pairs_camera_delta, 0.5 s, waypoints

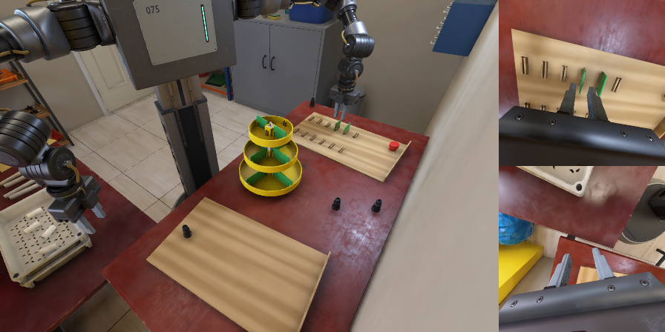R -411 148 664, 5 74 67, 11 -67 73, 40. L 398 -224 1097, 5 73 68, 73 43 -52, 22. Base. Camera 679, -5 -73 -68

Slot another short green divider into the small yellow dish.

R: position x=+0 y=+0 z=+0 rotation rx=-0.1 ry=+0.0 rz=+0.0 | L: position x=+1 y=+30 z=+27 rotation rx=-0.2 ry=-0.5 rz=-0.2 | base forward=+0 left=+0 turn_left=+0.0
